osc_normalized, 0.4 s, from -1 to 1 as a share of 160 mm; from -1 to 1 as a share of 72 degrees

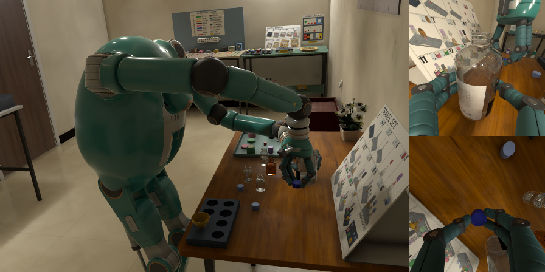R 553 -95 68, 0 0 -100, -86 51 0, 19, tips 0 -17 145, 12 19 146, -12 19 146. L 570 41 60, 45 -86 -23, -89 -47 0, 58, tips 0 39 145, 12 -37 147, -12 -37 147. Base. Camera 627 -1092 587, -32 88 -34, 95 31 -8

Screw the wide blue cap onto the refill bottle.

[0.036, 0.392, 0.421, 0.001, 0.001, 0.329, 0.93, 0.000, 0.000, 0.000, 0.000, 0.000, 0.000, 0.000, 0.000, 0.000, 0.000, 0.000, 0.000, 0.000, 0.000, 0.000, 0.30, 0.000, 0.000, 0.000, 0.000, 0.000, 0.000, 0.000, 0.000, 0.000, 0.000, 0.000, 0.000]
